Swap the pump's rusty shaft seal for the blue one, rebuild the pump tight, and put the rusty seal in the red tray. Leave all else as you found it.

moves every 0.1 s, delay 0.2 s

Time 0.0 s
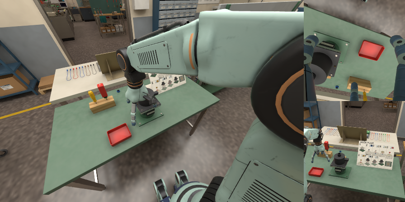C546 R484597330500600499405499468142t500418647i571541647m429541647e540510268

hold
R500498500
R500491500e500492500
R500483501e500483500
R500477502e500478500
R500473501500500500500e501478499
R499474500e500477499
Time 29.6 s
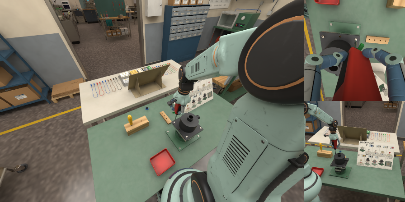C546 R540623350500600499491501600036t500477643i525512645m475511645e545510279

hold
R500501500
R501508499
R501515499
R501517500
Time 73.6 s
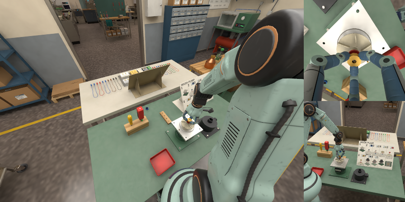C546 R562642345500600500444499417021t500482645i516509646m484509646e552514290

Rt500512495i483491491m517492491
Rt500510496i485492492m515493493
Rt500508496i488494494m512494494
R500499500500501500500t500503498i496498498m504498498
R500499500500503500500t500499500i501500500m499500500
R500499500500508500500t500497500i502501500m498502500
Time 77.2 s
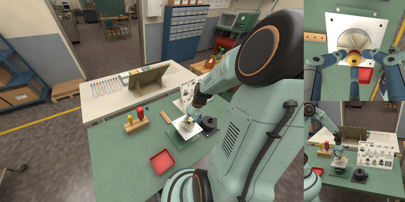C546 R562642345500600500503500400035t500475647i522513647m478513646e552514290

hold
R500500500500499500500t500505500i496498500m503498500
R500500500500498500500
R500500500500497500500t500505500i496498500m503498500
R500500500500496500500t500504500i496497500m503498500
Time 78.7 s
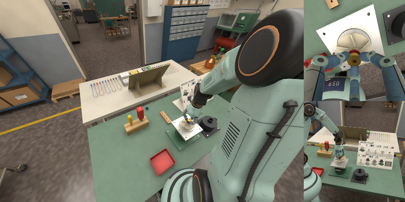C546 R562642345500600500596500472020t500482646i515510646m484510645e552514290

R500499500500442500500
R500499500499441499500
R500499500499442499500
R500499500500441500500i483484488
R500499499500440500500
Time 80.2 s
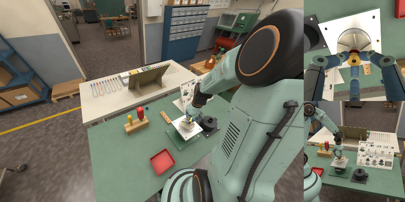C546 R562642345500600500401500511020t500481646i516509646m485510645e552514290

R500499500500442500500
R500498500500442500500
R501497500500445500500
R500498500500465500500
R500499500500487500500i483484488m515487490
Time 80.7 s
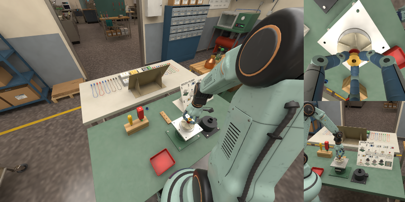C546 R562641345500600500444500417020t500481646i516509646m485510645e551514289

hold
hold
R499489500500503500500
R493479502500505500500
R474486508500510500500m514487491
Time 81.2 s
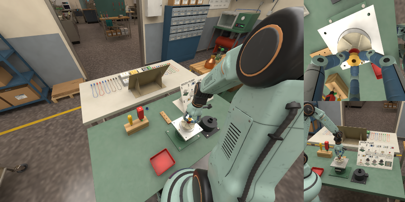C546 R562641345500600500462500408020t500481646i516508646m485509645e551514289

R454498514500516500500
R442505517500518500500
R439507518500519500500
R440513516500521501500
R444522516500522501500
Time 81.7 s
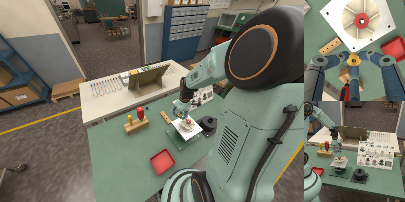C546 R545636350501600500443501418020t500481647i516508646m485509645e546513288

R453535514501523501500m513487491
R464548510501524502500
R478557506501524502500
R490562503500522501500
R497563501500520501500
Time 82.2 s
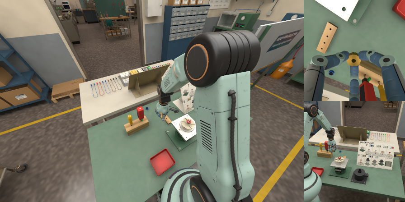C546 R517655358501600500413500451020t500481647i516508646m485509645e534523304

R500563500501519501500
R501556500501516501500i483486489m512488492
R501546499501512500500
R501533499501507500500
R501519500
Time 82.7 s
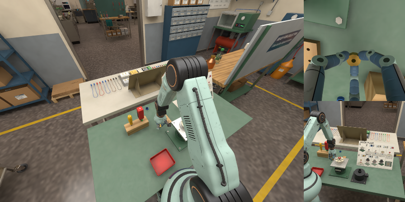C546 R516686358500600499401500483020t500481647i516508646m485509645e527542323

R501509500
Rt501519490
Rt500518491i480489488m517490489
hold
Rt500514494i485491492m513492493
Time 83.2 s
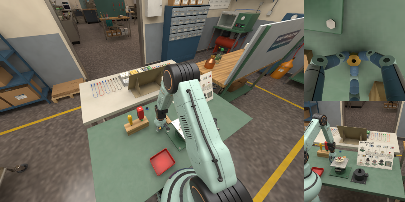C546 R516693358500600500401500487020t500481646i516508646m485509645e525550329

R500501500t500504498i495496498m504496498
R500500500t500498500i501499500m499500500
R500499500t500496500i503501500m497501500
R500497500t500495500i505502500m496502500
R500487500500501500500t500490500i510506500m489505501
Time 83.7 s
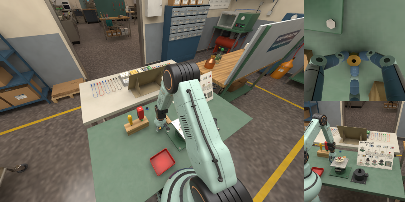C546 R516693358500600500401500487024t500479646i517509646m484510645e525550328

R500475500m491504501
R500460499t500495500
R501448500m497502500
R502442500
R504440499
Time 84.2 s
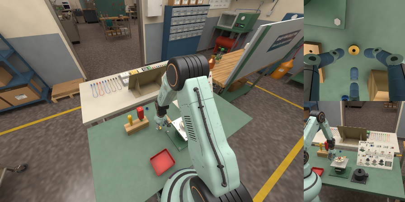C546 R516679358500600500401500488045t500469646i527515646m474515646e527541322

R513442496499501500500
R523447493499506500500
R534456491499521500500
R543466488499537500500
R551474486500543499500
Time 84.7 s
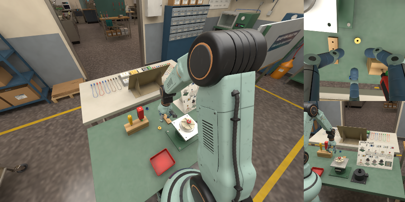C546 R523649356499600501400499495046t500469646i527516646m473516646e535522303

R555479485500541499500
R556482484499539500500
R555485484499538500500
R545498488499531499500
R533512491499522499500
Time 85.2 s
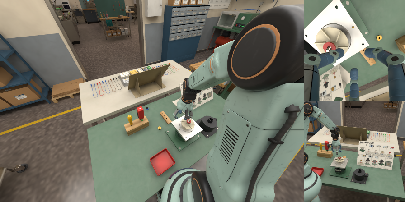C546 R551636349499600500424499564046t500469646i527516646m473516646e547513288

R518524495499512499500
R506528499
R500525500
R499518500
R500510500
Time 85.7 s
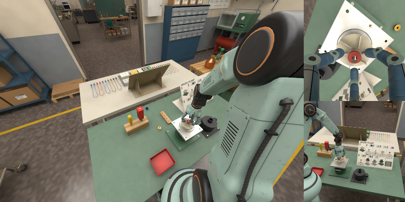C546 R562645345500600499444500583046t500469646i527516646m473516646e552515291

hold
hold
hold
Rt500512500i490495500m509495500
hold
Rt500512500i490494500m510494500
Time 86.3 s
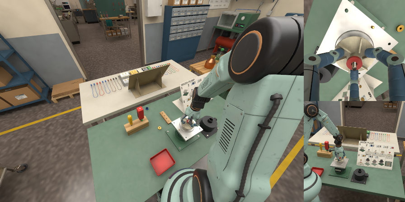C546 R562649345500600500444500583046t500469646i527515646m473516646e552517295

Rt500505500i491494500m509494500
Rt500505500i496497500m504498500
Rt500501500i496497500m504498500
Rt500504498i496498498m504498498
Rt500510495i489493494m511493494
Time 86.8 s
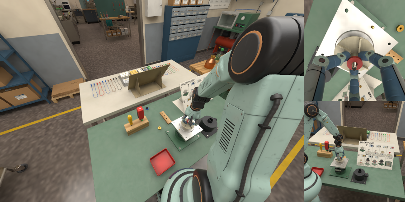C546 R562649345500600500444500583019t500482647i515509647m485509647e552517295

Rt500515492i483490489m517490489
Ri482490489m518490489
Rt500514493m517490490
hold
hold
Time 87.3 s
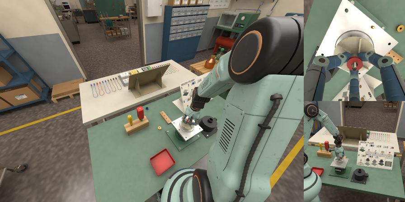C546 R562649345500600500444500583015t500484646i514508646m486508646e552517295

hold
R500494500
R500483500
R500473500500501500500
R500467500500502500500
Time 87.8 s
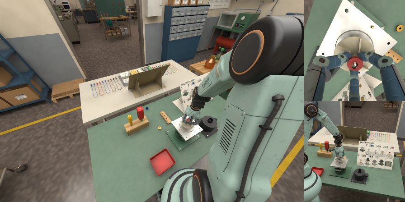C546 R562647345500600500444500583015t500484646i513508646m486508646e552516294

R499473511500507500500
R498485531500515500500
R497496550500521500500
R496503559500523500500
R496509561500525500500
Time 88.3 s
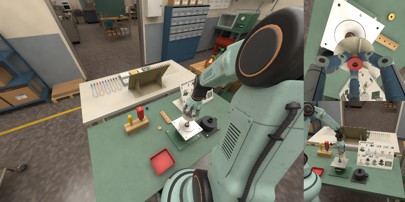C546 R561635354500600500458500591015t500484646i513508646m486508646e551514289

R496516560501526500500
R496527553501528500500
R497541542501531500500
R498554529502531500500
R499561515502529500500
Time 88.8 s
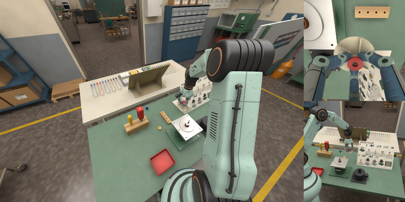C546 R559644385500600499506501600015t500484646i513508646m486508646e552528313

R499563505502526500500
R500563501501525500500
R500560499501522500500
R500552499501518500500
R500539499501512500500
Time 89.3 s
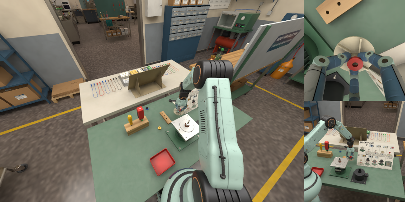C546 R559676391500600499554501584015t500484646i513508646m486508646e553548331

R500526499
R500514499501501500500
hold
hold
Ri483489489m517491490
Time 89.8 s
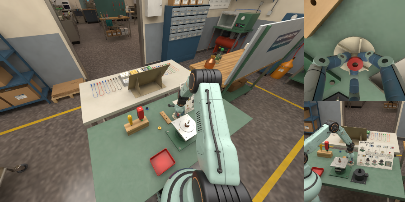C546 R558692391500600500566500575015t500484646i513508646m486508646e553560338

hold
R500501500t500507497i491494495m509495496
Rt500501500i500501500m500499500
Rt500498500i502501500m498501500
Rt500496500i503502500m497502500
Rt500489500i509505500m491505500
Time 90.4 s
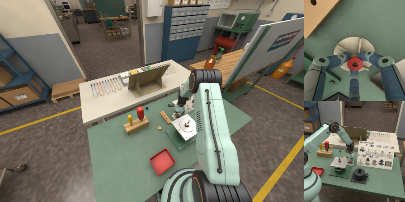C546 R558692391500600500566500575017t500483646i514509646m485508646e553561338

Rt500485500i514508500m487508500
Rt500490500i511506500m489506500
Ri505503500m495503500
hold
hold
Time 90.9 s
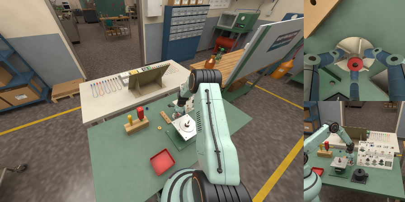C546 R558692391500600500566500575046t500469646i527516646m473515646e553561338

R500493500
R500482500
R501466500500496500500
R501452500500492500500
R500443498500489500500
R500440494499489500500
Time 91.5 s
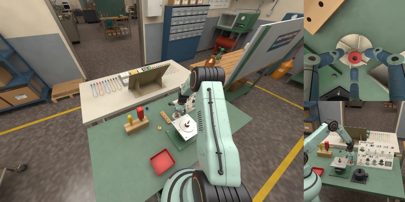C546 R559684391500600500564500577046t500469646i527516646m473516646e553555335

R501442486499488500500m500500501
R502447474499486500500
R503453462499485500500
R503460453499486500500
R503466449499486500500
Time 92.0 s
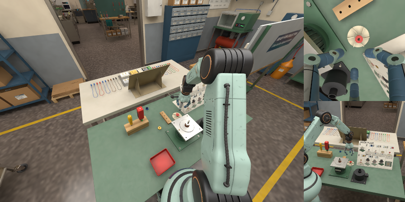C546 R559654384500600501545499589047t500469646i527516646m473516647e552534319

R504468448499487500500
R504474447499486500500
R504486446498482500500
R503508457498482500500
R501536477499485500500
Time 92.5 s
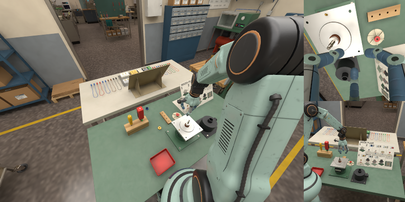C546 R561635358500600501520499598046t500469646i527516646m473516647e551515292

R500549493499489500500
R500542500499492500500
R500530500500495500500
R500522499
R500514499
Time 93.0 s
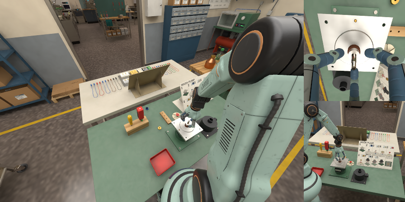C546 R562650345500600500495500600046t500469646i527516646m473516647e552517296

hold
R500501500
hold
hold
Rt500511501i491494501m511494500
hold
